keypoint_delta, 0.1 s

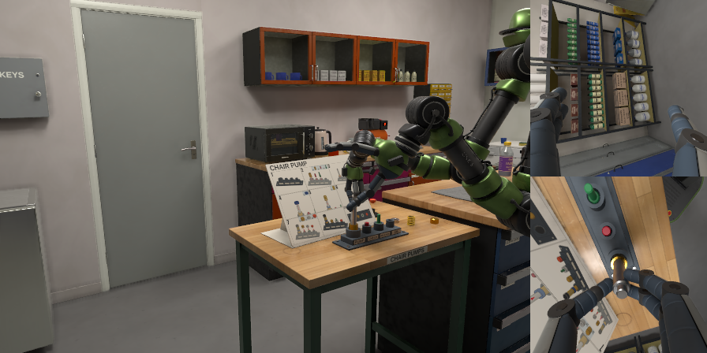R 326 372 1405, 1 100 -3, 26 -3 -96, 11, tips 0 -14 144, 12 15 146, -12 14 146. L 175 170 868, -94 34 0, 34 94 1, 126, tips 0 75 145, 12 -74 147, -12 -74 147. Base. Camera 537, 0 19 98, 100 2 0

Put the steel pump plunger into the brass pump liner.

R500507500503499489497500510t500513495i500488495m500487495 L500500500
